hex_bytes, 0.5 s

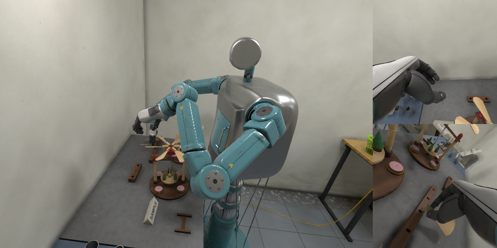R -174 717 1121, -1 100 0, -6 0 -100, 0, tips 15 36 124, 17 56 126, 6 44 69. L -126 356 662, -16 88 44, 94 0 35, 31, tips 15 -23 125, 22 -69 125, 4 -70 125. Base. Camera 784, 3 44 90, 100 -7 0

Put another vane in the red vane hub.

A708963E87FE8095F5FFF8008008008008008008018027CC800800800800800800AAE800800800800800800800800800800800800
